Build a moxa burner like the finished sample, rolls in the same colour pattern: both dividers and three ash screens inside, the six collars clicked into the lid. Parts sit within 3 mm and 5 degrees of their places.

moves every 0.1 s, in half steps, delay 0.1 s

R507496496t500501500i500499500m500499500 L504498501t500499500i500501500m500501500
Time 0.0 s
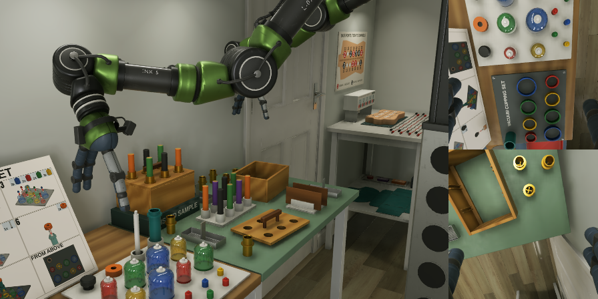C515 R525574674500600500429500570126t500425646i512574647m488574647e577487637 L441574453500600500571500430126t500575645i512426647m488426647e512520490

R504514501504494507500t500509500i500491500m500491500 L504496518499514504500t500491500i500509500m500509500
R503544505506482517500t500512500i500488500m500488500 L504496542498536511500t500488500i500512500m500512500
R506580507512464528500t500511500i500489500m500489500 L515488574496562519500t500489500i500511500m500511500
R510608508518448539500t500510499i500490499m500490499 L528476600491584524500t500489500i500511500m500511500
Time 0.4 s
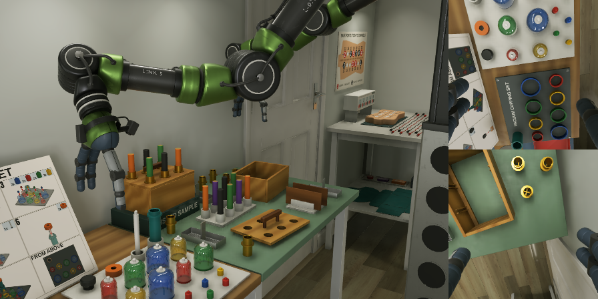C515 R524577674496600501425496566112t500435646i512564647m488564647e579491636 L441574457497600500564501423113t500566646i512436647m488436647e514522492

R520620498523430542500t500511500i500489500m500489500 L550460618485600526500t500489500i500511500m500511500
R534616487527416543500t500511500i500489500m500489500 L570442627480606522500t500489500i500511500m500511500
R551594469532404538500t500512500i500488500m500488500 L587428627479606518500t500489500i500511500m500511500
R568568454537396529500t500511500i500489500m500489500 L596420623479600517500t500489500i500511500m500511500
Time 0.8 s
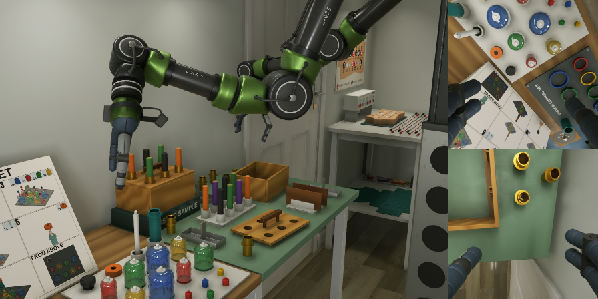C515 R526595674472596506410472534088t500447646i512552647m488552647e590510628 L447568475484599497518500402088t500553646i512448647m488448647e533534502

R589540435538396517500t500511500i500489500m500489500 L598416621482592514500t500489500i500511500m500511500
R611518423536398505500t500511500i500488500m500488500 L597412619488584511500t500489500i500511500m500511500
R626504415533406493500t500512500i500488500m500488500 L592412620495574507500t500489500i500512500m500512500
R636498413527416484500t500512500i500488500m500488500 L588414621503568504500t500488500i500512500m500512500
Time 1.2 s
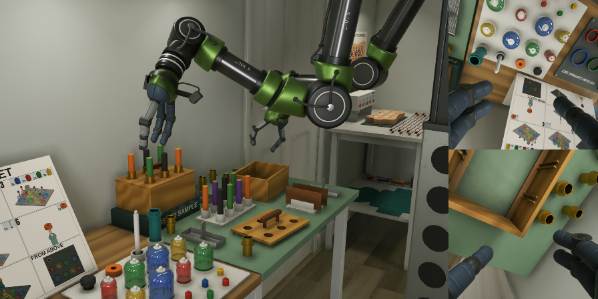C515 R539602665460591505411462477062t500460646i512539647m488539647e612531610 L462555494475597498470490405063t500541646i512460647m488460647e557540507

R640496417522428475500t500512500i500488500m500488500 L579420617509558502500t500488500i500512500m500512500
R641498419516436470500t500513500i500488500m500488500 L570430604513550502500t500487500i500513500m500513500
R640500425512444467500t500513500i500487500m500487500 L553448579510536500500t500494499i500505499m500505499
R639500429509450465500t500506498i500495499m500495499 L532468549t500480493i500516496m500516496
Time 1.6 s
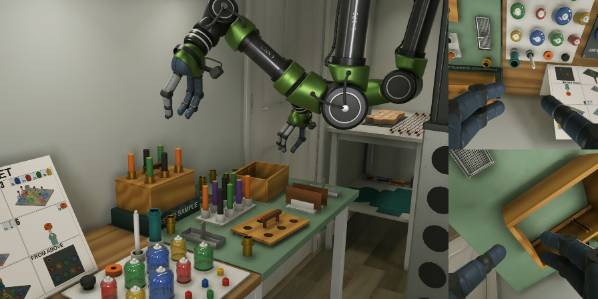C515 R561602652470595501424477440034t500475646i512525647m488525647e633539594 L473543511474596509443492418035t500526646i512474647m488474647e567540507

R634498434507458464500t500520492i500484495m500484495 Lt500496499i500503499m500503499
R625498442505462464500t500504499i500497499m500497499 L506494507504504499500t500483494i500514496m500514496
R614496448502468467500t500516494i500487496m500487496 Lt500505503i500497502m500497502
R600494457500472471500t500494504i500503502m500503502 Lt500492497i500508498m500508498
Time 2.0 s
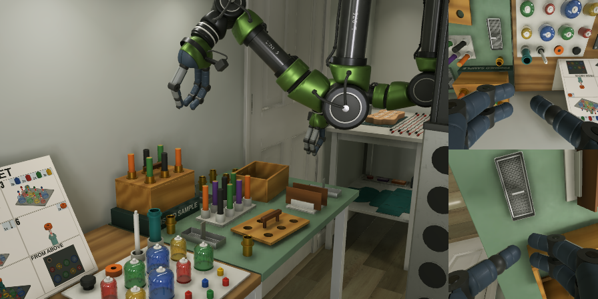C515 R581602642488599500437493423009t500488642i512514645m488514645e648540583 L476540516476596512437494422012t500513642i512484644m488484644e567540507

R575506468500480480500t500507497i500493498m500493498 Lt500509504i500494503m500494503
R547530480t500491504i500506503m500506503
R523548491501494494500i500504502m500504502 Li500494502m500494502
R509556496
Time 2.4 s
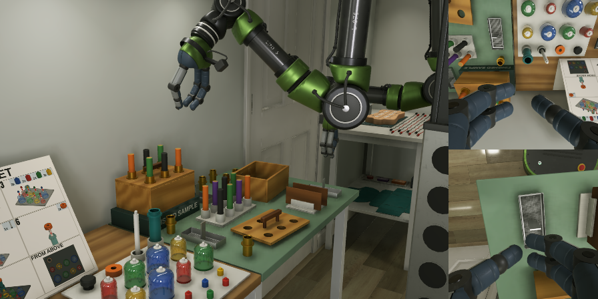C515 R592603638498600500445499416004t500490642i512511644m488511644e657539579 L476540516476596513437495422018t500518644i512482646m488482646e567540507

R504546499
hold
hold
R502504498
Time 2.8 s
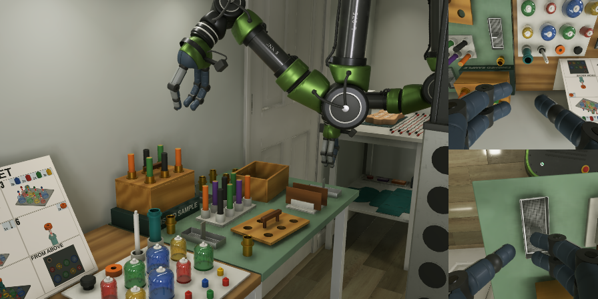C515 R593611637500600500446500416016t500483645i512516647m488516647e657539579 L476541516476596513437495422024t500521646i512480647m488480647e567540507

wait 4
L504498499
R504498499
hold
L504498497
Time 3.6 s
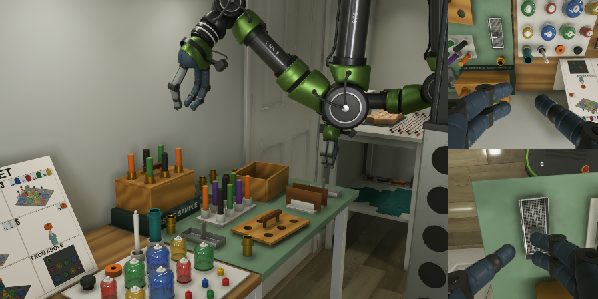C515 R593611637500600500446500416016t500483645i512516647m488516647e657539579 L476540516476596513437495422025t500521646i512480647m488480647e567540507

hold
hold
hold
B499504500
B497515499
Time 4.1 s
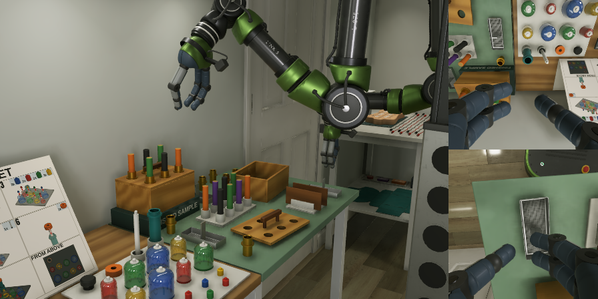C515 R594611637500600500446500416016t500483645i512516647m488516647e657539579 L476540516476596513437495422025t500521646i512480647m488480647e568540507

B494529498
B492542497
B490551497
B489555497
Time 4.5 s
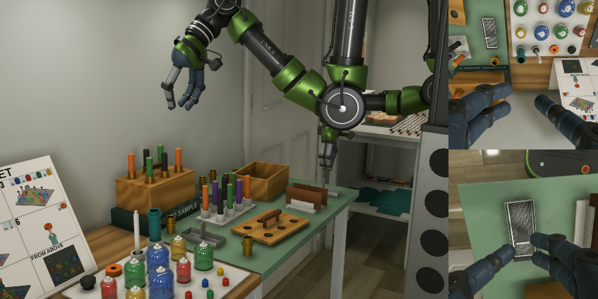C515 R589612630499600499445499416016t500483645i512516647m488516647e651539569 L471540509475596513437494423025t500521646i512480647m488480647e562540498

B489553497
B491546497
B493535497
B495521498
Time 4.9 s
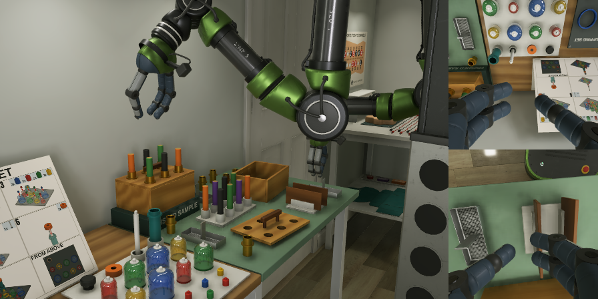C515 R576611609500600501445501417016t500483645i512516647m488516647e639539550 L457541488476596514436495423025t500521646i512480647m488480647e549540480

hold
hold
hold
hold
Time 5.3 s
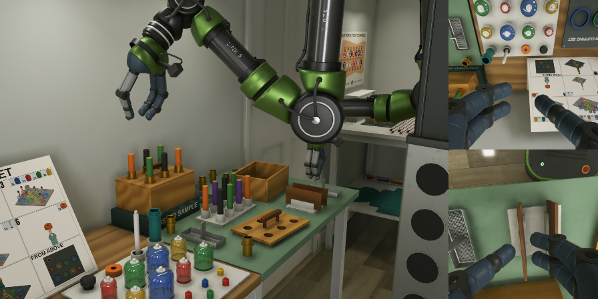C515 R574611605500600500444500417016t500483645i512516647m488516647e636539545 L455540486476596514436495423025t500521646i512480647m488480647e546540475

hold
hold
hold
hold
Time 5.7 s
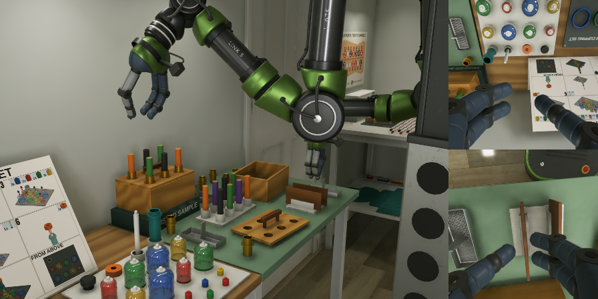C515 R574611605500600500444500417016t500483645i512516647m488516647e636539546 L455540486476596514436495424025t500521646i512480647m488480647e546540476

hold
hold
hold
hold
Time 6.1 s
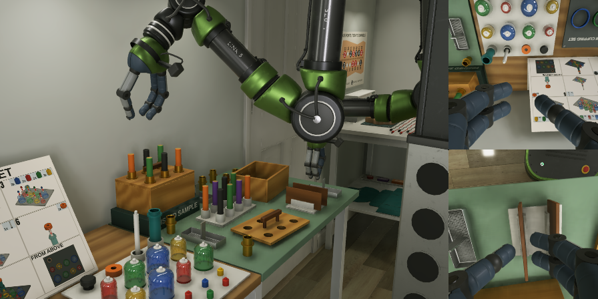C515 R574611605500600500444500417016t500483645i512516647m488516647e636539545 L455540486476596514436495423025t500521646i512480647m488480647e546540475

hold
R502508498
R502516498
R504528499
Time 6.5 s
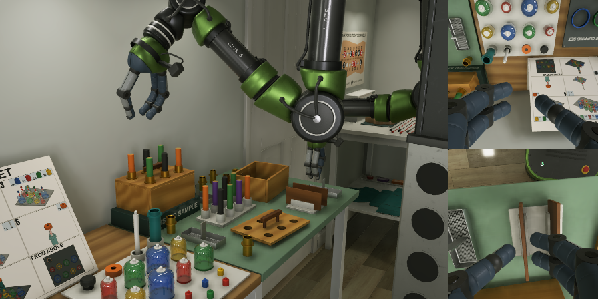C515 R574612605500600500444500417016t500483645i512516647m488516647e636539546 L455540486476596514436495423025t500521646i512480647m488480647e546540475

R502530500
R504526499
hold
hold
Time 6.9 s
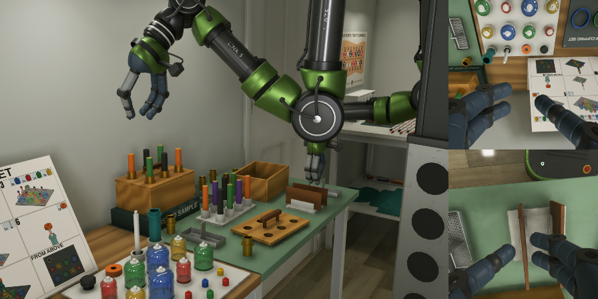C515 R574616605500600500444500417016t500483645i512516647m488516647e636539546 L455540486476596514436495423025t500521646i512480647m488480647e546540475

hold
hold
R500516500
R500532502500502500500
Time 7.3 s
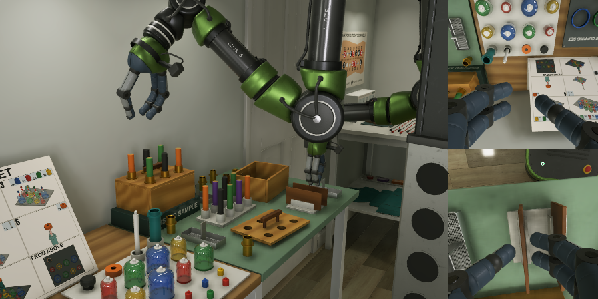C515 R574617605500600500444500417016t500483645i512516647m488516647e636539546 L455540486476596514436495423025t500521646i512480647m488480647e546540475

R500542502
R500542502t500503500i500496500m500496500
R500532500t500504500i500495500m500495500
R502520500t500504500i500495500m500495500
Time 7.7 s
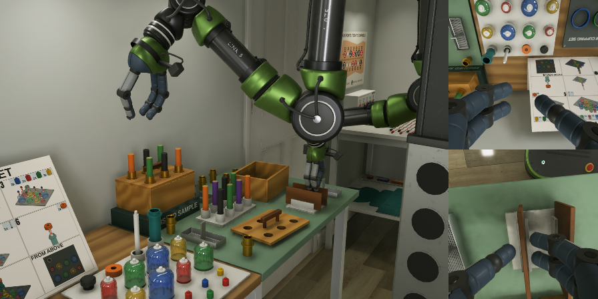C515 R574623606500600500444500417014t500484645i512515647m488515647e634540547 L455540486476596514436495423025t500521646i512480647m488480647e546540475

Rt500504500i500495500m500495500
Rt500504500i500495500m500495500
Rt500504500i500495500m500495500
Rt500504500i500494500m500494500
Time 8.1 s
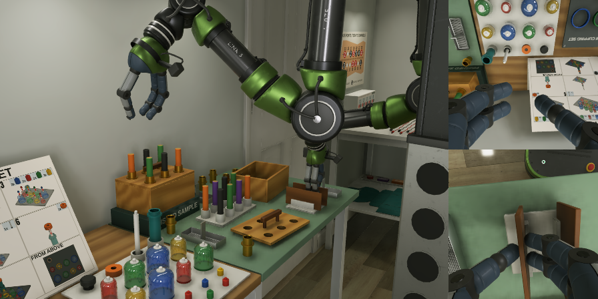C515 R574625606500600500444500417004t500489645i512509647m488509647e633540548 L455540486476596514436495423025t500521646i512480647m488480647e546540475

Rt500505498i500495498m500495498
Rt500516491i500487493m500487493
R502498500t500526484i500479488m500479488
R502480500t500528482i500477487m500477487
R502460500
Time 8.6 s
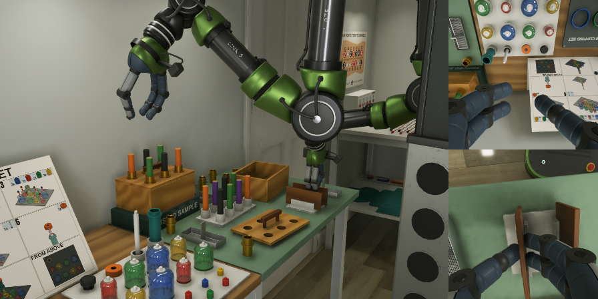C515 R574625606500600500444500417000t500491644i512507646m488507646e633540548 L455540486476596514436495423025t500521646i512480647m488480647e546540475

R500434500t500526484
R495414507i500477487m500476487
R477406529498498500500
R456406556498496500500
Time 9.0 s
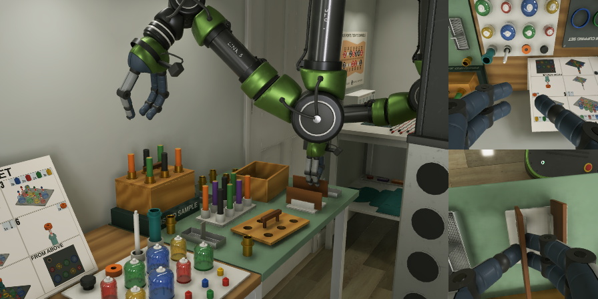C515 R574617606500600500444500417000t500492644i512507646m488507646e635539546 L455540486476596514436495423025t500521646i512480647m488480647e546540475

R433420583496494503500
R418434600495492503500
R408450612495492503500
R406462619495492503500
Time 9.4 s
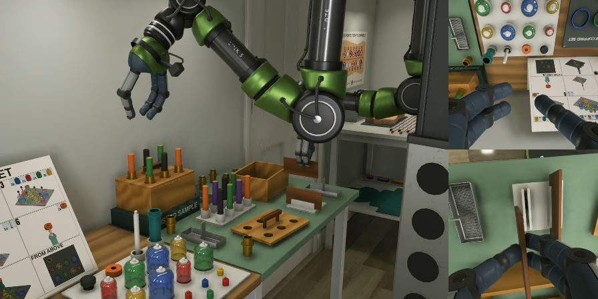C515 R565604616499600498446498416000t500492644i512507646m488507646e626540552 L455540486476596514436495423025t500521646i512480647m488480647e546540475

R406474621495492503500
R408484619495492505500
R417500606
R430514588497494505500
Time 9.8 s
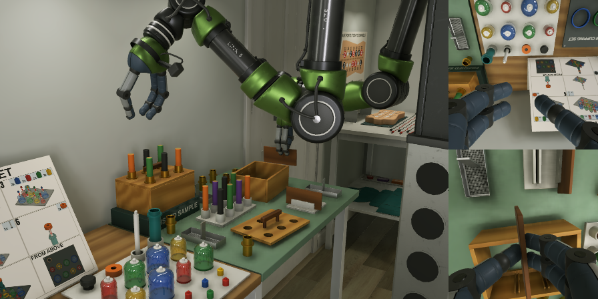C515 R550599635498600494450494414000t500492644i512507646m488507646e609538566 L455540486476596514436495423025t500521646i512480647m488480647e546540475

R453528559
R474534534
R490528512
hold
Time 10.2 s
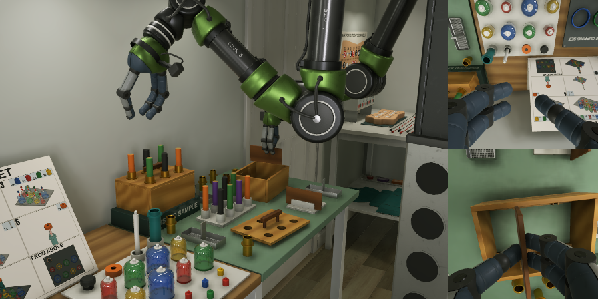C515 R541603646496600492452492413000t500492644i512507646m488507646e598533577 L455540486476596514436495423025t500521646i512480647m488480647e546540475

hold
R502500500
hold
hold
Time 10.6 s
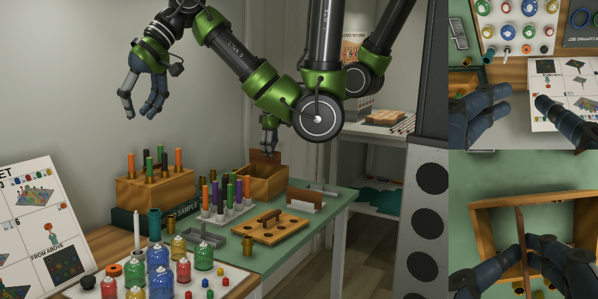C515 R540605646496600493452492413000t500492644i512507646m488507646e597533578 L455540486476596514436495423025t500521646i512480647m488480647e546540475

R502504500
R502510498498502502500
R502518498t500525485m500476486
R502520498
R502522500
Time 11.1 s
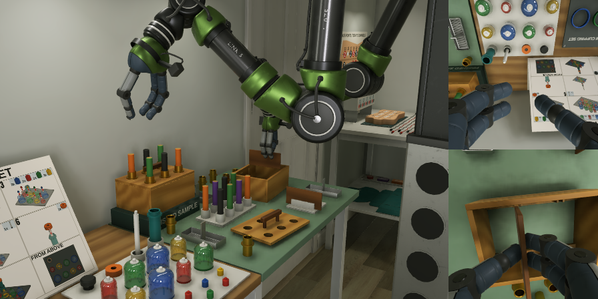C515 R540607646495600492452491413000t500492644i512507646m488507646e597533578 L455540486476596514436495423025t500521646i512480647m488480647e546540475

R502522500
R502516500
hold
hold
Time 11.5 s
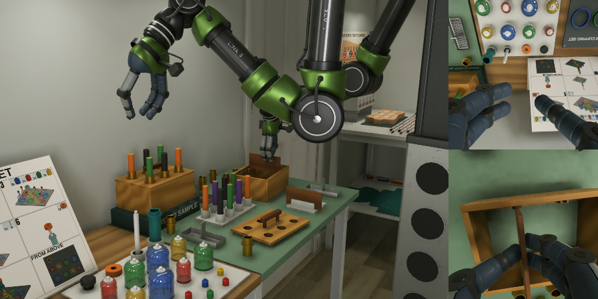C515 R540610646495600492451491413000t500492644i512507646m488507646e597532579 L455540486476596514436495423025t500521646i512480647m488480647e546540475

hold
R502512500
R502526500
R502538500
R504544499
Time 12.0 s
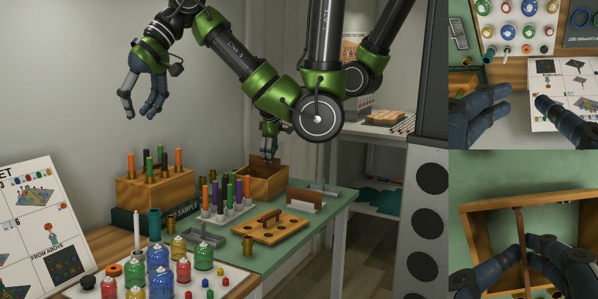C515 R540612646495600492451491413000t500492644i512507646m488507646e596532579 L455540486476596514436495423025t500521646i512480647m488480647e546540475

R502546500
R502544500
R502542498
R504536497t500524486i500476486
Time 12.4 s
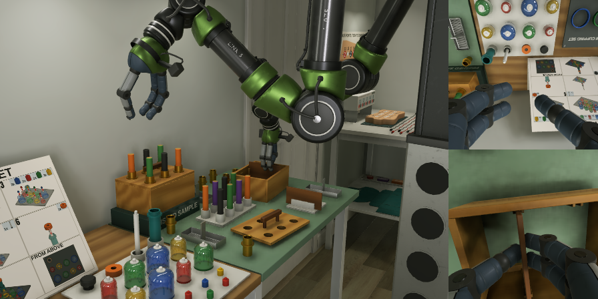C515 R540619647495600492451491413000t500492644i512507646m488507646e594531581 L455540486476596514436495423025t500521646i512480647m488480647e546540475

R504524497
hold
hold
R502500500
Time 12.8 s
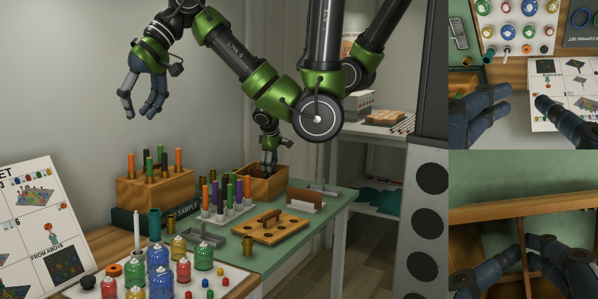C515 R540624646495600492451491413000t500492644i512507646m488507646e593530582 L455540486476596514436495423025t500521646i512480647m488480647e546540475

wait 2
R502500500t500519490i500481490m500481490
Rt500507497i500493497m500493497
R502502500t500499500i500501500m500501500
R502500500t500498500i500502500m500502500
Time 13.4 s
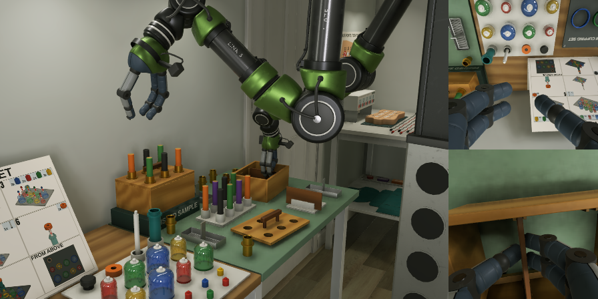C515 R540624646495600492451491413000t500492644i512507646m488507646e592530582 L455540486476596514436495423025t500521646i512480647m488480647e546540475

Rt500497500i500503500m500503500
Rt500497500i500504500m500504500
Rt500497500
Ri500504500m500504500
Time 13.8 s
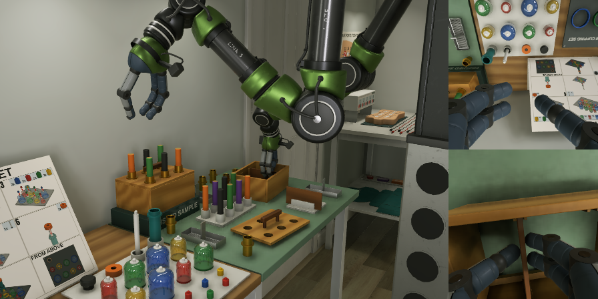C515 R541624646495600492451491413007t500488644i512511647m488511647e592529583 L455540486476596514436495423025t500521646i512480647m488480647e546540475

R502494500t500498501
R502478498i500502500
R502456498t500498501
R502432498i500501500
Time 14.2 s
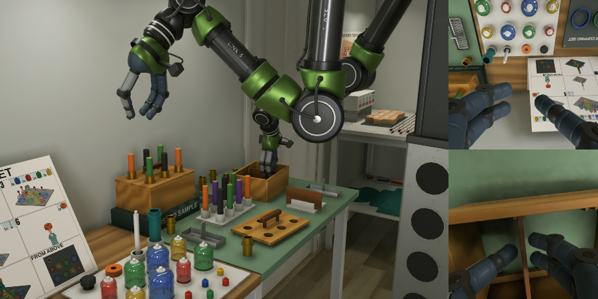C515 R540623646495600492451491413012t500485645i512514647m488514647e593530582 L455540486476596514436495423025t500521646i512480647m488480647e546540475

R505416493t500498500i500502500m500502500
R521426463502502498500t500498500
R540450427504504497500
R558480392505504495500
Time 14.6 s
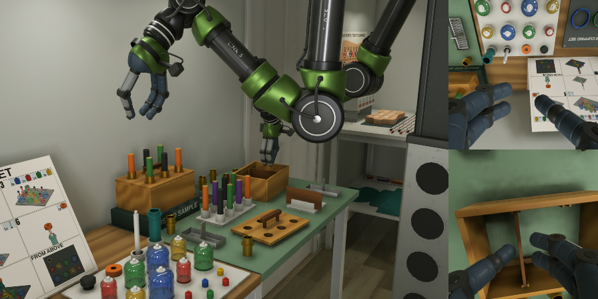C515 R541613645495600493451491413015t500483645i512516647m488516647e597533578 L455540486476596514436495423025t500521646i512480647m488480647e546540475

R568498372505506495500
R574510361505506495500
R575514358505506497500
R576516360505506497500
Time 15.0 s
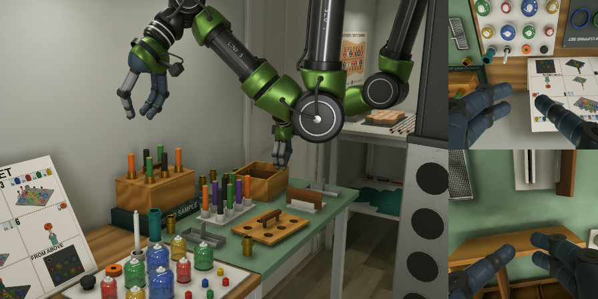C515 R552611625497600496448495415017t500483645i512516647m488516647e610539564 L455540486476596514436495423025t500521646i512480647m488480647e546540475

R574516363504506497500
R569516376503506495500
R562514392
R545518420502504498500
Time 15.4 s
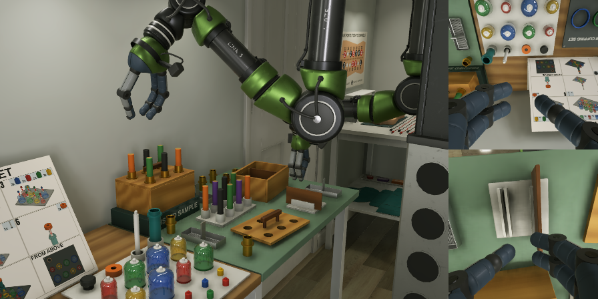C515 R563613605499600499445499416017t500483645i512516647m488516647e627540552 L455540486476596514436495423025t500521646i512480647m488480647e546540475

R532520445
R518518470
R509510484500500500500
hold
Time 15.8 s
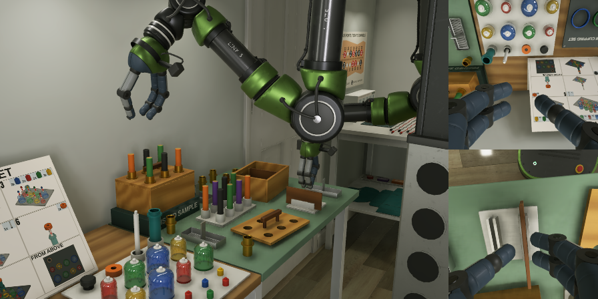C515 R567616596500600500444500417017t500483645i512516647m488516647e634540549 L455540486476596514436495423025t500521646i512480647m488480647e546540475

hold
hold
R504516499
R504534499
R502544500
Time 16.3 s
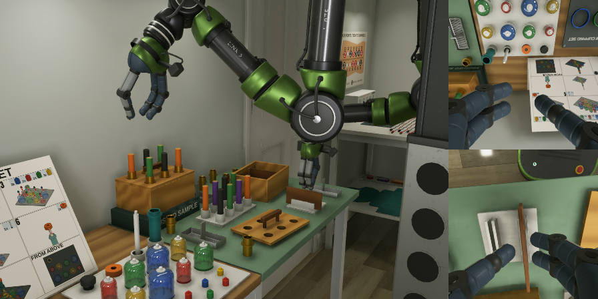C515 R568617596500600500445500417017t500483645i512516647m488516647e635540549 L455540486476596514436495423025t500521646i512480647m488480647e546540475

R500544500t500503500i500496500m500496500
R500532500t500504500i500495500m500495500
R502520500t500504500i500495500m500495500
Rt500504500i500495500m500495500
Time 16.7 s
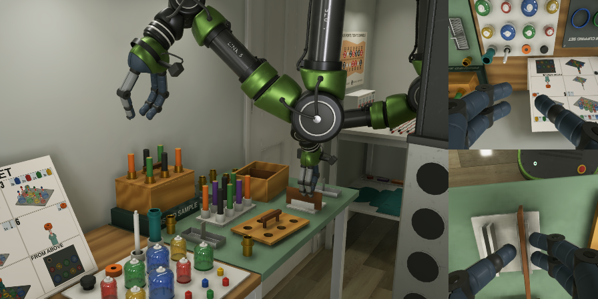C515 R568624596500600500444500417012t500485645i512514647m488514647e633540549 L455540486476596514436495423025t500521646i512480647m488480647e546540475

Rt500504500i500495500m500495500
R502500500t500504500i500495500m500495500
Rt500504500i500494500m500494500
Rt500504498i500495498m500495498
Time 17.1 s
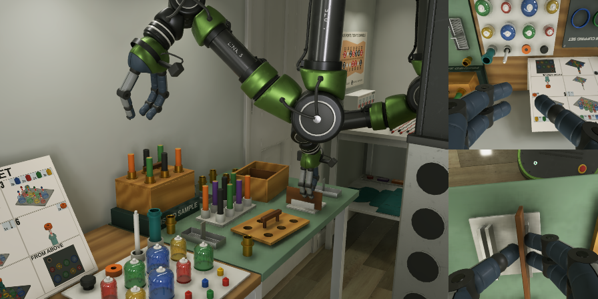C515 R568625596500600500445500417003t500489645i512509647m488509647e633540549 L455540486476596514436495423025t500521646i512480647m488480647e546540475

Rt500516491i500487493m500487493
R502496500t500525484i500479488m500479488
R502480500t500528482i500478487m500477487
R502460500
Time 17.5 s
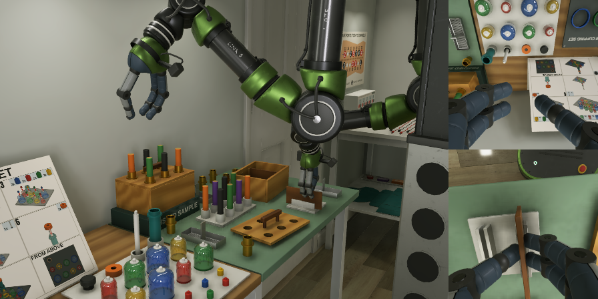C515 R568625596500600500445500417000t500491644i512507646m488507646e633540549 L455540486476596514436495423025t500521646i512480647m488480647e546540475

R502434500t500526484i500478487
R500414500
R493402507
R482402522498498500500
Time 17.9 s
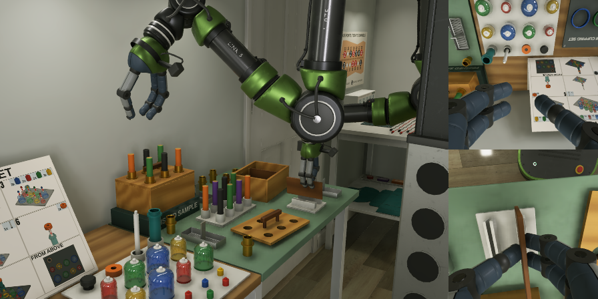C515 R567615596500600500445500417000t500492643i512507646m488507646e635540549 L455540486476596514436495423025t500521646i512480647m488480647e546540475

R453426550496496501500
R426456580495494503500
R406480601495494503500
R396492613495494503500
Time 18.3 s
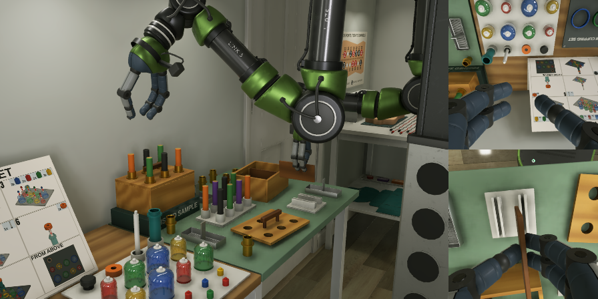C515 R560604604499600498446498416000t500492643i512507646m488507646e630540550 L455540486476596514436495423025t500521646i512480647m488480647e546540475

R393494616495492503500
R397494615495492503500
R407494604495492505500
R420496590
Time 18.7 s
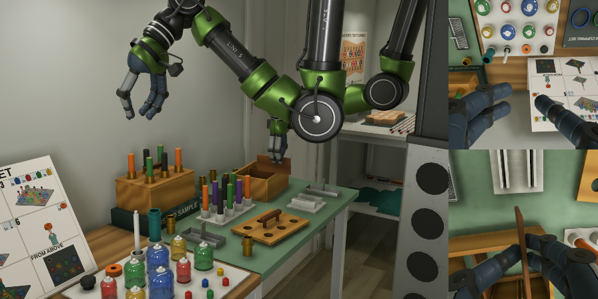C515 R545604619498600494449494414000t500492643i512507646m488507646e611539562 L455540486476596514436495423025t500521646i512480647m488480647e546540475

R440502565
R460510545498498502500
R478510525t500525485i500477487m500476486
hold
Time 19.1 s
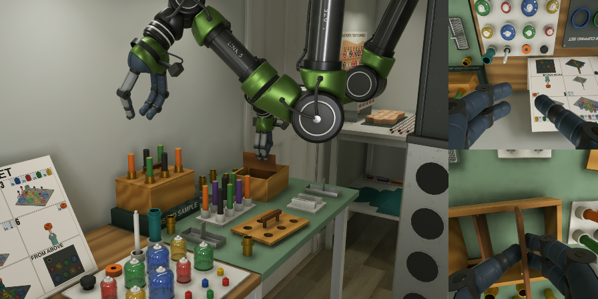C515 R533604631497600492451492413000t500492643i512507646m488507646e598535571 L455540486476596514436495423025t500521646i512480647m488480647e546540475

hold
hold
hold
R502500498499500504500
R501502496497500507500
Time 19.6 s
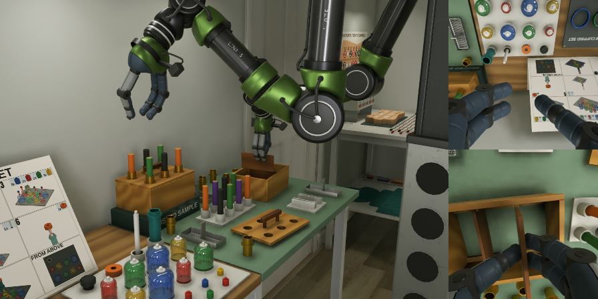C515 R533605632496600492452491413000t500492644i512507646m488507646e596534573 L455540486476596514436495423025t500521646i512480647m488480647e546540475

R503508495
R504512497
R502516500
R502520500
